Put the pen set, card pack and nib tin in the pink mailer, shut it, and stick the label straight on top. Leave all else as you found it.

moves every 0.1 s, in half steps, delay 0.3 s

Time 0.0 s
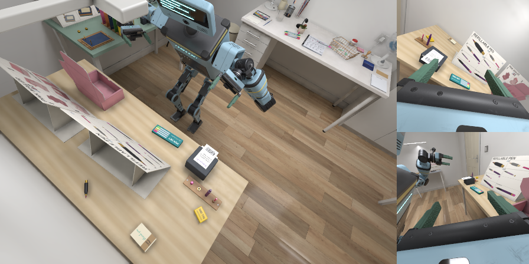C556 R446662493560509420421489440110e405660614 L549648394446529421418459541110e633687435

hold
B501502500
B503506500
B506512499
B509518498
B512523498
B514527498
B516531498
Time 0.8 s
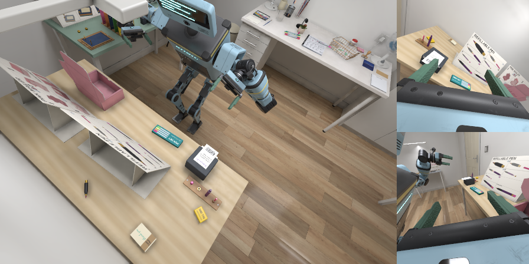C556 R449662488559509420421489440110e407660609 L551647388446529421418459541110e635687430

B517533497
B517534497
B517535497
B518535497
B517533497
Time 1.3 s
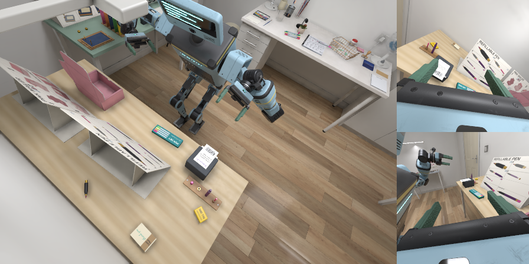C556 R457662471559509419420489441110e417660594 L559648371445529422419459542110e643687413

B516530498
B514526498
B511523498
B508518498
B506512499
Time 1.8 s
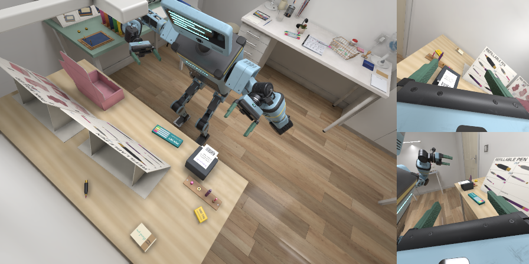C556 R465662456558509419420489441110e426660578 L565648355444529422419459543110e650687394

B503506500
hold
hold
hold
hold
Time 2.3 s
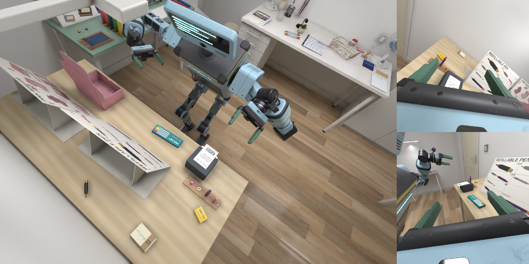C556 R467662451558509419420489442110e429660572 L568648349444529422419459543110e653687388

R502502496
R503508486501494503500
R506516473503490504500
R507522463506490506500
R507524458508490507500e463578430
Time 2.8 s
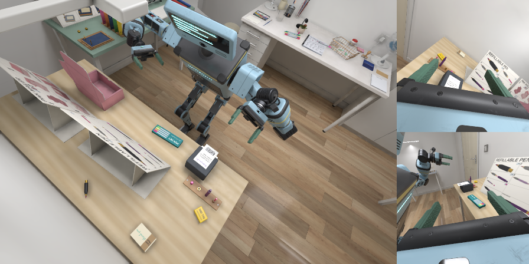C556 R468662450559510420421488440110e427662570 L568647350444529422419459543110e653687388

R509526455509490509500e468564421
R514532446511490513500
R519542428520488518500
R523546417525490521472
R525548413528492524500
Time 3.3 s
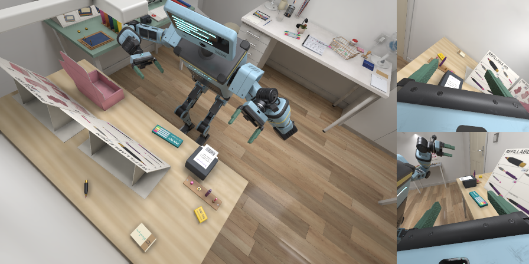C556 R470669438565520427428487432110e418682549 L568647350444529422419459543110e653687388

R527546414527492526500
R526544416529492525500
R526546416529492525500
R526544416527492526500
R526542416527492526500
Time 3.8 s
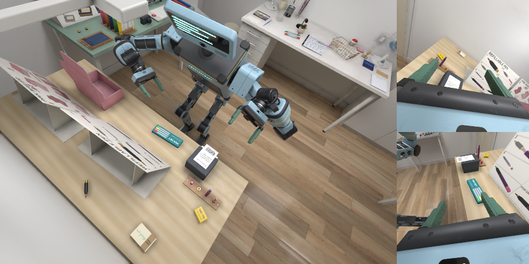C556 R477682415564551442437491423082e415684512 L568648350444529422419459543110e653687388

R526542416527490526500
R527542419525490525500
R526542420523490524500
R525546434517492519500
R528554454508494511500
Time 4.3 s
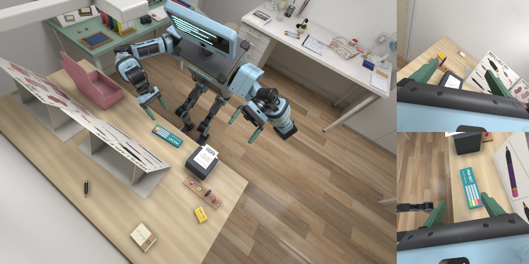C556 R484693391552577464445498416082e426676478 L568648349444529422419459543110e653687388

R524554472503498504500
R519542486
R513526493500500500500
hold
R500504500
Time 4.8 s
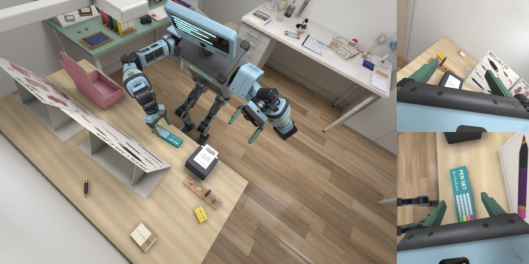C556 R490706380546585473449501414082e437677464 L568648349444529422419459543110e653687388

hold
R500500500
R501504503
R500516504500502500500
R500526504
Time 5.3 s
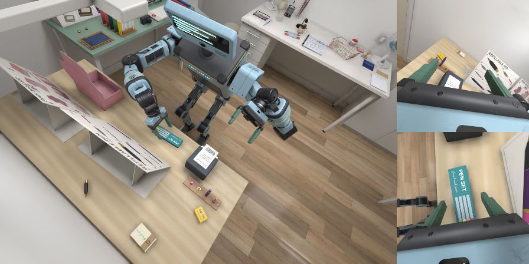C556 R491708379546585473449500414082e438677464 L568648349444529422419459543110e653687388

R502530501498502499500
R504530497
R506526497
R509518496
hold
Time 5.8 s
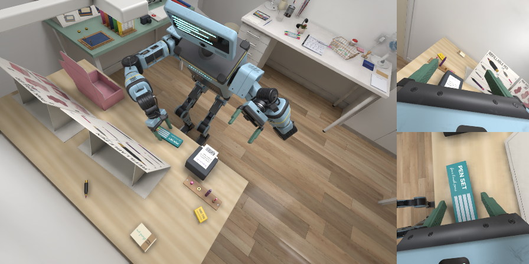C556 R491714380546585472448500415082e437681465 L568648350444529422419459543110e653687388

hold
R500504500
R500504500502500501460
R500504500502500501460
R500504500500500500460
R502504501500500500460
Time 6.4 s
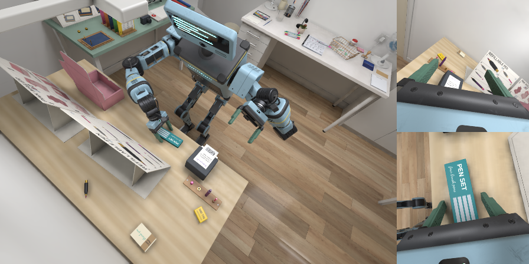C556 R492716379545585472448500415080e438682465 L568648350444529422419459543110e653687388

R500504500500500500460
R500504500500500500490
R500504500502500501490
R500504500500500500490
hold
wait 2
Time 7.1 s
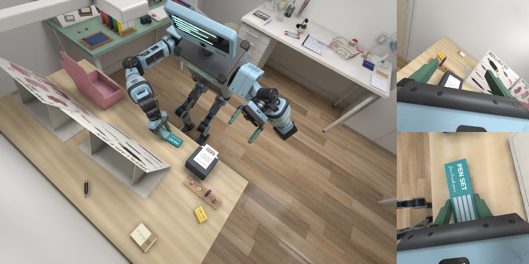C556 R492716379545585472448500415050e438682465 L568648350444529422419459543110e653687388

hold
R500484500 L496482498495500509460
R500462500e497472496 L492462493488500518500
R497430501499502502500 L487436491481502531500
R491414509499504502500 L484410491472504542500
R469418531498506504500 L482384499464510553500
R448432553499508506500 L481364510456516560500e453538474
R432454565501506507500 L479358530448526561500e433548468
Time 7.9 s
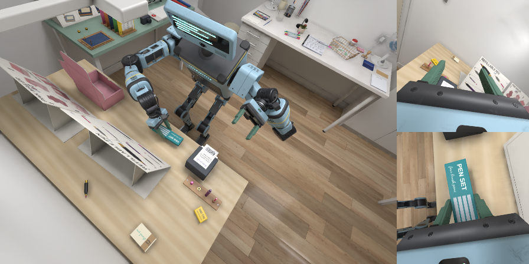C556 R492706380544585471447499415050e436674465 L566637348440511421428451549070e651688387

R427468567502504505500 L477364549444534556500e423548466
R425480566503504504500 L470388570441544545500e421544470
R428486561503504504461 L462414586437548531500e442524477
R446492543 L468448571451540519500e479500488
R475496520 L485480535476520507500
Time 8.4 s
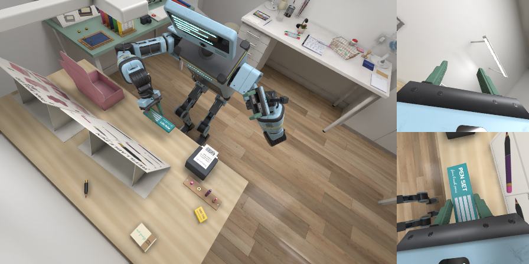C556 R474691397538587468442495419040e424668481 L559600358434442453475457587070e634698379

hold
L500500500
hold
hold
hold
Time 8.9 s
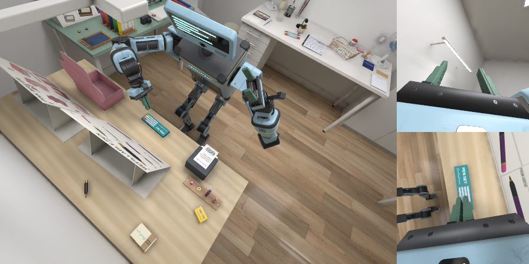C556 R467690403537588468441495419000e420668487 L555593367433429479494476597070e632698378

R504510497501502498540
R506522494499502497540
R510538490500504496540
R511548488501506494540
R514552487499508493540
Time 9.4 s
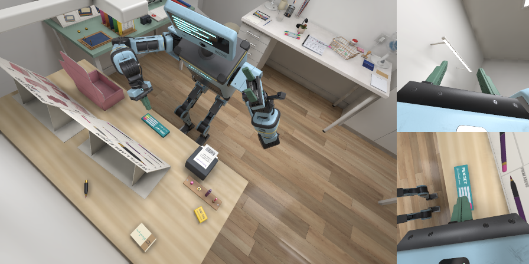C556 R467692402537587468440496420014e420669487 L554593367433429479494477597070e632698378

R512548486498506495539
R510536490500504496500
R507526492499504497500
hold
R500504500
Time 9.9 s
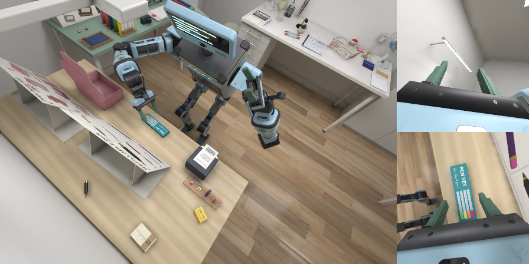C556 R471705399540585466436500423082e421677486 L554593367433429479494476597070e632698378

hold
hold
R504512497
R508524493501500498500
R509532491
R509534491
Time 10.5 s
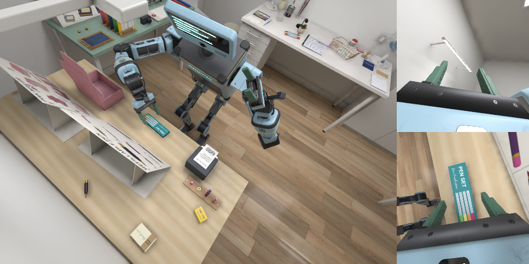C556 R471707398540585465435499424082e421678487 L554593367433429479494476597070e632698378

R511530492
R510526494
R505516496
hold
R500502500500500500460
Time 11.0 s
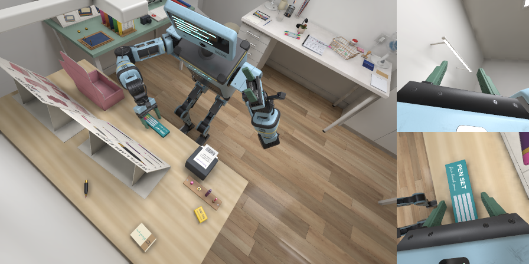C556 R474716396541585466435500424082e423683485 L554593367433429479494476597070e632698378

R500500500500500500460
R500500500500500500460
R500500500502500501460
R500500500502500501460
R500502500501500498490
